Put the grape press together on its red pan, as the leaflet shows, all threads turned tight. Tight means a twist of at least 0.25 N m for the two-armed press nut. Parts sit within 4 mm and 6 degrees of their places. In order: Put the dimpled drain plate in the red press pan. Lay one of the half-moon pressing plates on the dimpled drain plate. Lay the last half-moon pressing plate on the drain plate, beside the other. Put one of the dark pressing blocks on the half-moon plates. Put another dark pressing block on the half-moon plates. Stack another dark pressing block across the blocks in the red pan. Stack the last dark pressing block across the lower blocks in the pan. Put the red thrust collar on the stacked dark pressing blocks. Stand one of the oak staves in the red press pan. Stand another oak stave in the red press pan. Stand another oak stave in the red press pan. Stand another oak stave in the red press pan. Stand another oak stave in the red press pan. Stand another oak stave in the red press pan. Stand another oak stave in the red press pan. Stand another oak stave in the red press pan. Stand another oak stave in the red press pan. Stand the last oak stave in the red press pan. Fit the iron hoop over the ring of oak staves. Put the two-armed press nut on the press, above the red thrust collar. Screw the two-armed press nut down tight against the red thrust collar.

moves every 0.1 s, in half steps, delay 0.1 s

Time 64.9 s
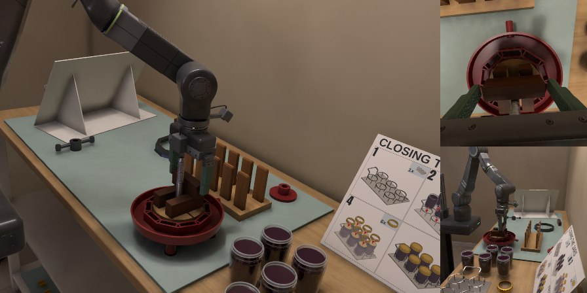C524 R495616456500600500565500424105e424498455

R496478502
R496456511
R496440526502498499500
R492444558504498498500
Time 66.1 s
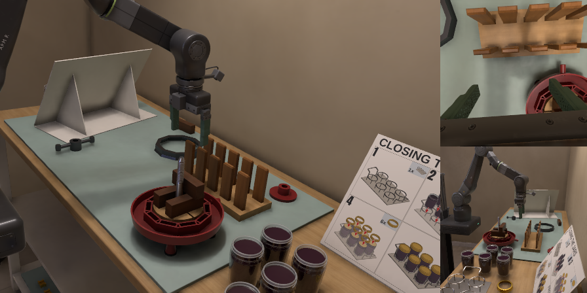C524 R492606501505600504567499426110e416497470

R489512611505498496500
R489514611505498496500
R489514611505498496500
R489512611505496496500
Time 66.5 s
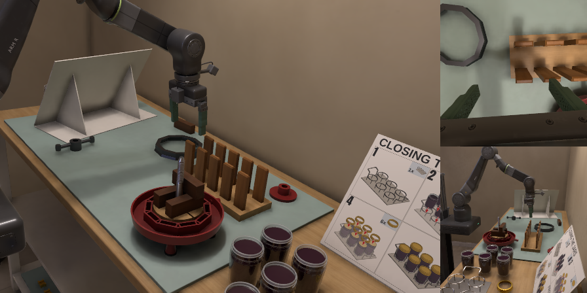C524 R491609522508599506569499427110e416502482

R489512611505496496500
R489512611505498496500
R489512610507498495500
R490514609507496495500
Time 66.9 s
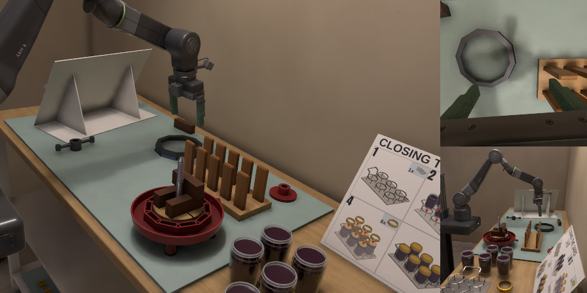C524 R488612550511599510570499429110e417509494

R491512611
R489512611505498496500
R489514611505498496500
R489514610505498496500
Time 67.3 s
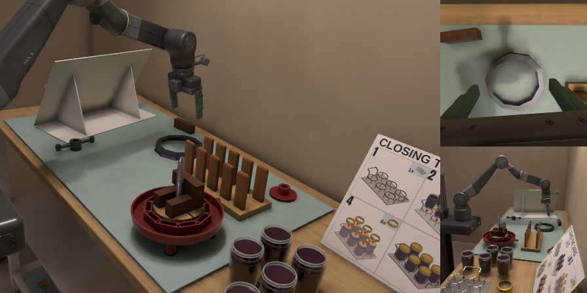C524 R487615574514598513572499430110e417519507

R490514609506496498500
R490518609506496498500
R491528604505498496500
R491548591505498496500
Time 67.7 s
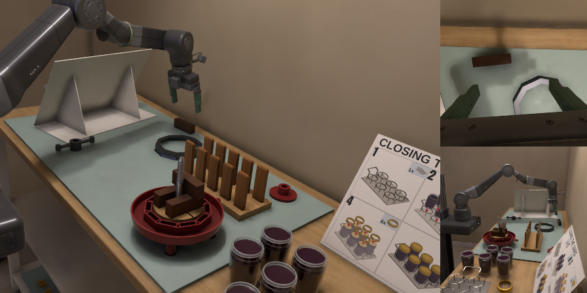C524 R485619598515598516573500432110e417534521

R493562575
R496560545
R497548519
R500524500
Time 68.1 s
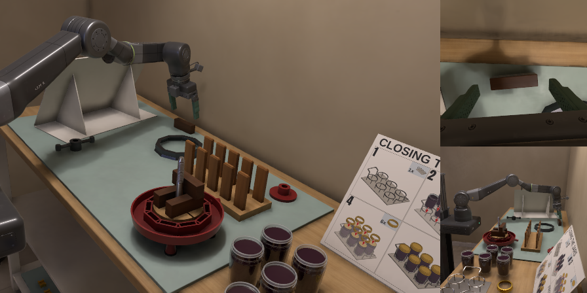C524 R484631612516597517574499432110e417554531

R501506497502500499500
hold
hold
R498498496
hold
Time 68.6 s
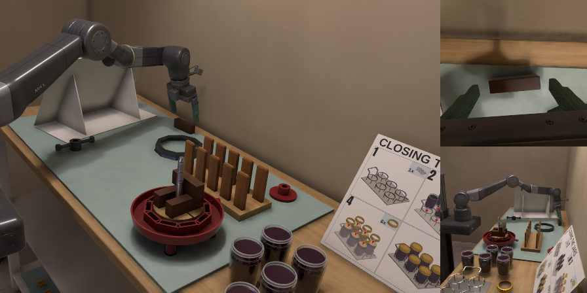C524 R484634613517597518574500432110e417556532

R500506496
R499520494500498500500
R499532494
R500532496502498499500
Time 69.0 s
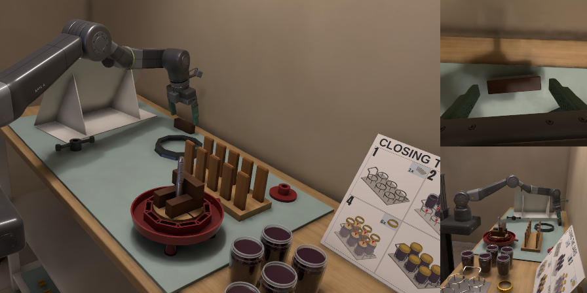C524 R484637612517597518574499433110e417556532

R501524497
R499516498
R498510496
hold
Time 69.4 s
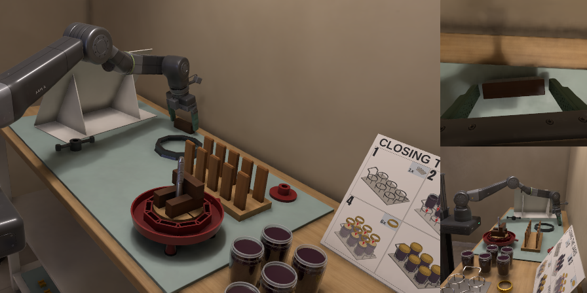C524 R484643612517597518575500434110e418558533

hold
hold
R499498498501500502471
hold
R501498497500500500500
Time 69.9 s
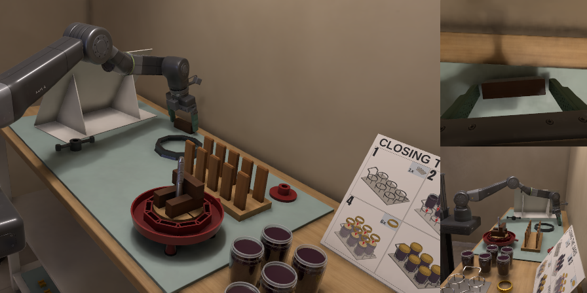C524 R484643612516597518575500434110e418559533

hold
hold
R498498496
hold
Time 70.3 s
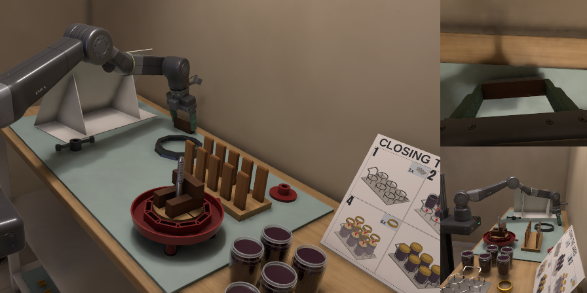C524 R484643612516597518575500434091e418559533

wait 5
R500498496
R502498495
hold
hold
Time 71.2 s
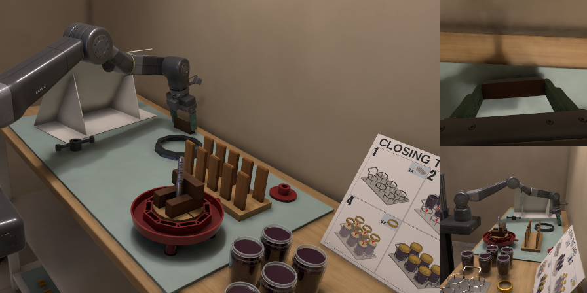C524 R484643612516597518575500434091e418558532

hold
R498490496
R498480496
R499466498
R499458492
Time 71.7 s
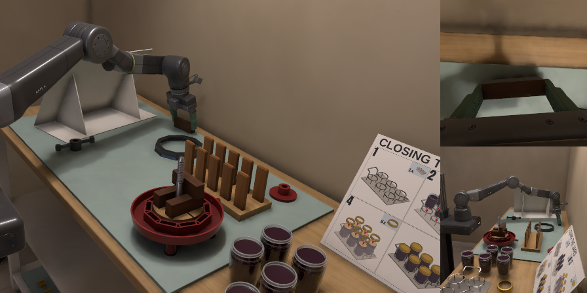C524 R484642612516597518575500434091e418557532

R495462459
R491472419500502500500
R487476394
R485478389
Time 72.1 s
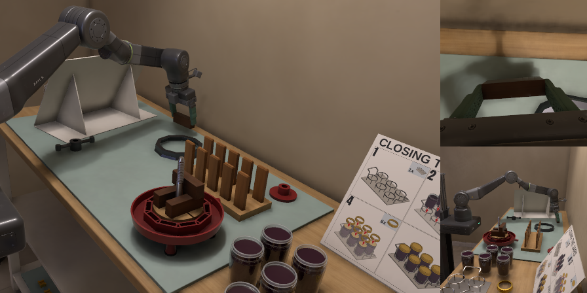C524 R483634604517597518574500433091e417544527

R485478389498502501500
R486478386
R484478387500502500500
R486478386500502500500
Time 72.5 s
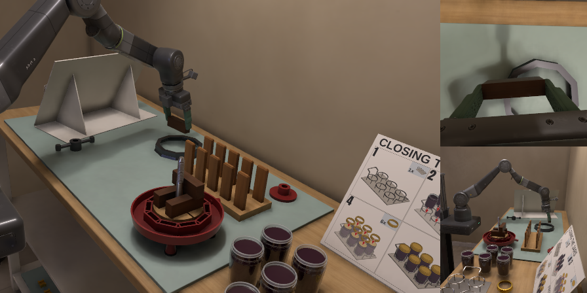C524 R480630580517597518574500432091e414524514

R485478389498504501500
R486478388
R486478388
R486478386500502500500
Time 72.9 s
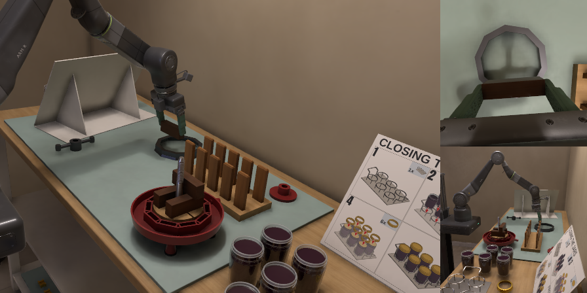C524 R476626556517597518572500431091e412510500

R485478389500504500500
R485478389
R485478389498504501500
R485478389
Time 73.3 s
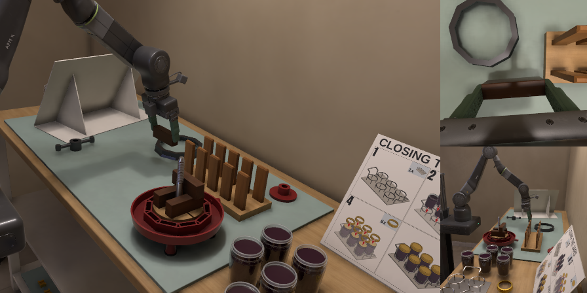C524 R473621532517597518571500430091e408499485

R485480389
R485480389500502500500
R485478389500504500500
R485478391
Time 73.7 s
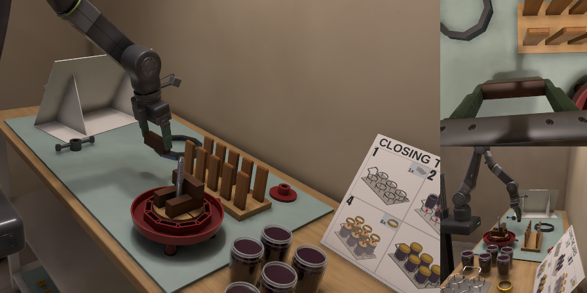C524 R470617509517597518570500428091e403492471

R485478391498504501500
R485478389
R486478388
R487480390499502498500
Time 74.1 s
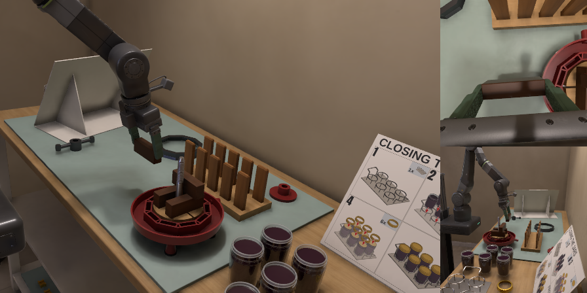C524 R467612485518597517568501427091e396487458

R494480389497504499500
R505480391
R533482401498502501500
R560488417500502500500
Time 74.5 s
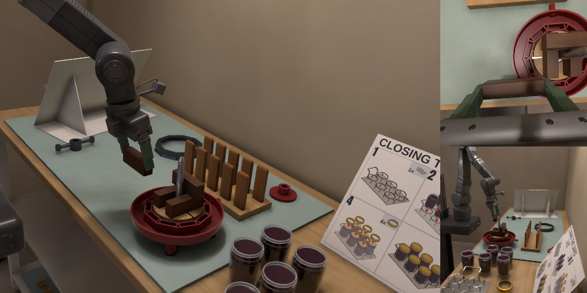C524 R465609464518597517567500426091e390484449

R585500444
R593512468498502501500
R570526485
R536532493499502498500
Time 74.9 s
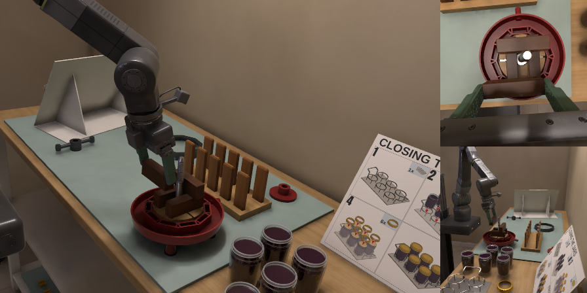C524 R479607448518597517566501425091e403488446

R513520499
hold
hold
hold
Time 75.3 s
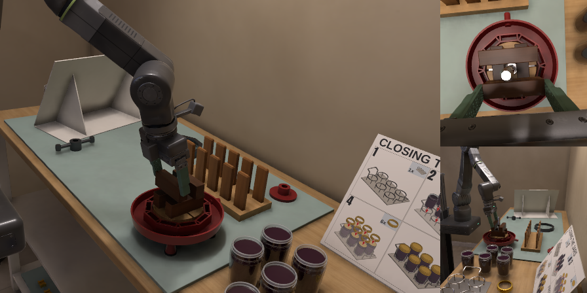C524 R487613447519597516565500424091e410490446

hold
hold
R496500502
R497500503
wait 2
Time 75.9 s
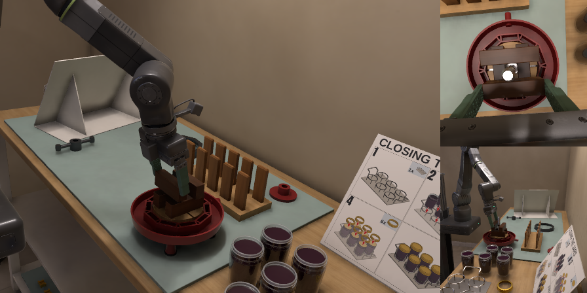C524 R486613447519597516565500424091e410490447

hold
R498504505
R499510507499500503500
R501514506
R501512502498500501514
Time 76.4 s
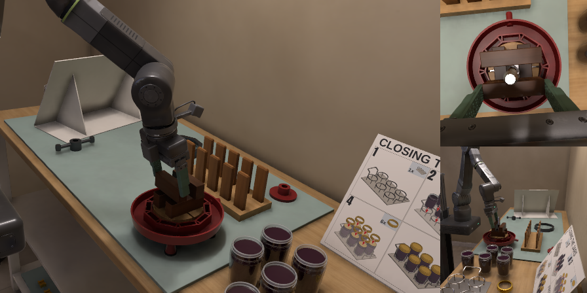C524 R487615448517597515565500424091e411491447

R498508501
hold
hold
hold
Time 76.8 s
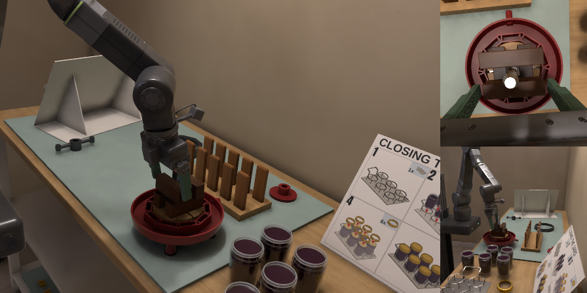C524 R487616448517597515565500424105e413492447

hold
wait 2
R498488501
R498478501
R505458507500504500500
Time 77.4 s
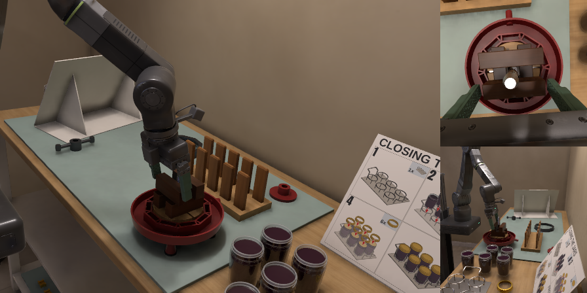C524 R487615448517597515565500424105e412491448

R517444514500508500500
R542444532500514500500
R565458550502520499460
R579480562502524499460
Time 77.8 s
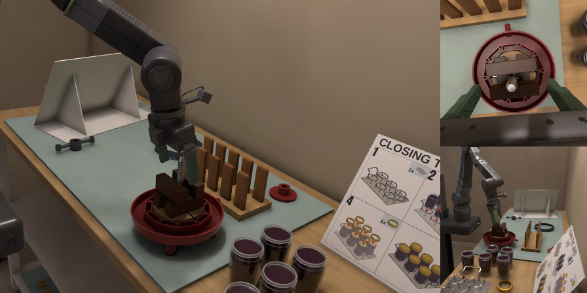C524 R490607451518597514562500421105e409490448

R583500566500526500460
R585510566499526498500
R585512566501528497468
R584512564501528497500
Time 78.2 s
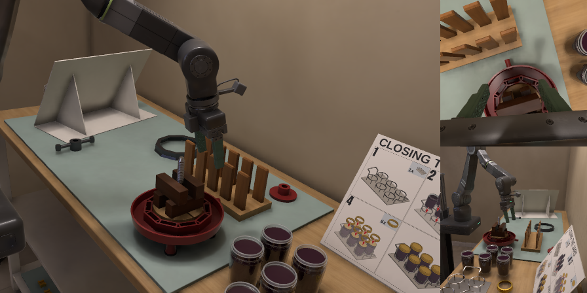C524 R510604465520597510545500410067e420496455

R584512564501528497500
R582512565501530497500
R582512563502530499500
R582512565500530500500
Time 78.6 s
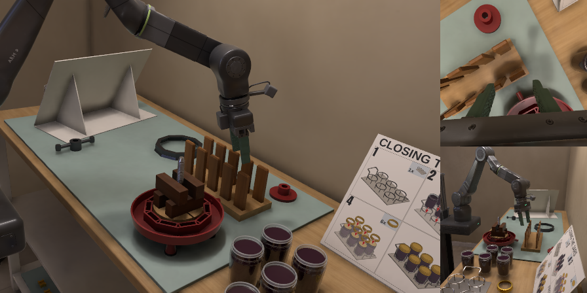C524 R528607479523597506524500403056e433507465

R584514564499528498500
R582518565501528497500
R578526560501528497500
R572542556501526497500
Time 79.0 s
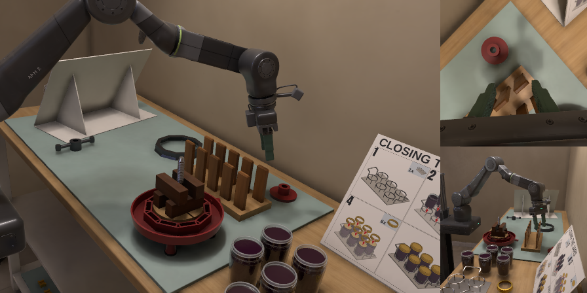C524 R547610493523597500502500400056e447524474

R563560549499522498500
R546578535499518498500
R530586524501516497500
R514570512
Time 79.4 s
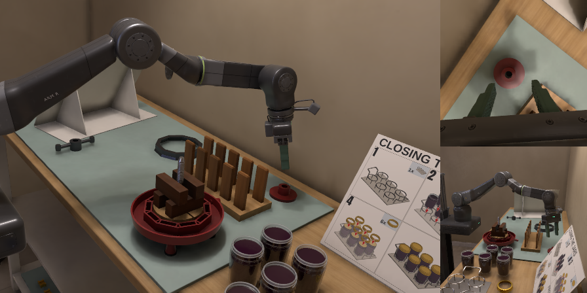C524 R561624503523597496485499401056e459548483

R504548505
R498522501
hold
hold
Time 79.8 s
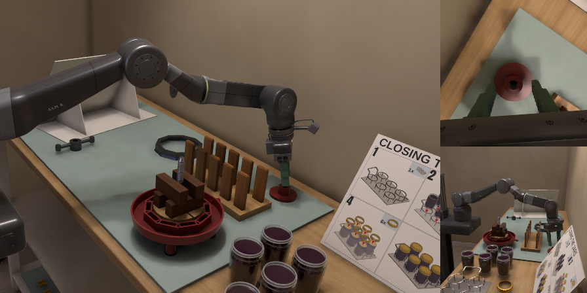C524 R563635505524597495481500402056e462556485

hold
R498512501
R498528501500502500500
R496534502
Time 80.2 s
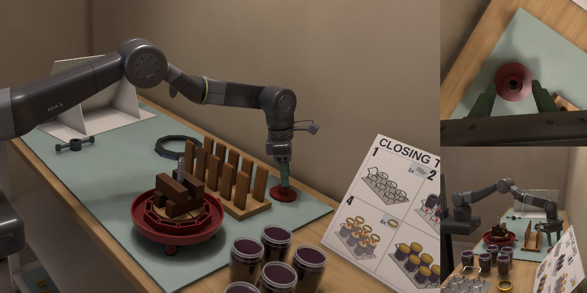C524 R563636505524597496481500402056e462557485

R496528502500500500500
R496522500
R497516499
hold
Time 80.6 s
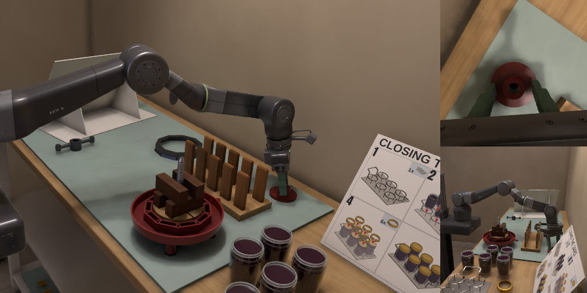C524 R563643505524597495481500402056e463560485

hold
R498496501500500500467
hold
hold
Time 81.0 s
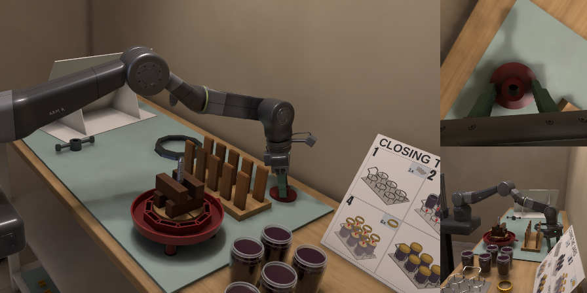C524 R563644505524597495481500402056e463561485

R496498500
hold
hold
hold
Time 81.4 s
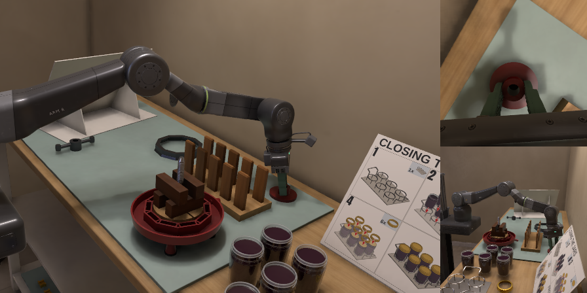C524 R563644505524597495481500402032e463561485

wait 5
R497496499
hold
hold
R497488499
R497478499
R497464499
R496450502
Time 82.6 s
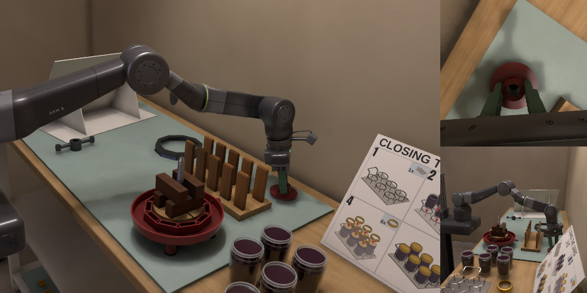C524 R563642505523597495481500402032e463560485

R496428502
R496410500
R489400494500498500500
R479400487
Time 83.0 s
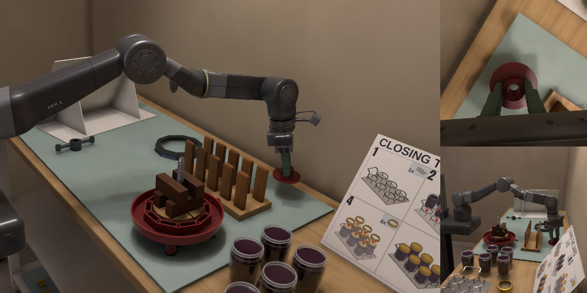C524 R563629505524597495481500402032e461554485

R459414470500496500500
R436436453
R421452443500496500500
R415460441
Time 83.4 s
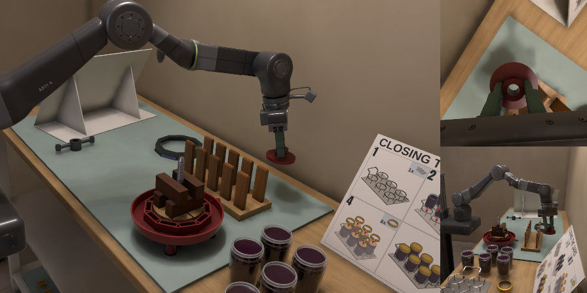C524 R553611497524597496483500401032e453534479

R415464441500498500500
R417466440498496501500
R417466440498496501500
R415464441500496500500
